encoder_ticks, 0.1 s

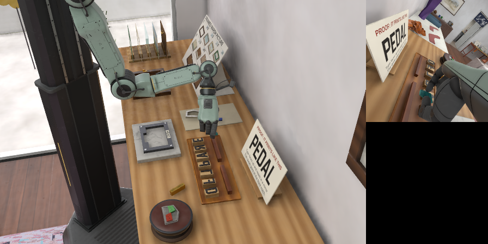R joints -48 9 92 -38 -106 95, 473 242 938, 0 1 -100, 57 -82 -1, 6, tips 22 38 129, 24 72 131, 8 54 76, -14 51 67. Torso joints 825. Base. Camera 1246 -785 1979, -54 59 -60, 76 65 -4
1499,2148,3095,1619,842,3125,6,22,38,129,24,72,131,8,54,76,-14,51,67,825,0,0,2048

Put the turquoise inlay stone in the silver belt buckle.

1561,2151,3092,1617,814,3159,0,22,44,126,25,67,127,8,54,76,-14,51,68,825,0,0,2048
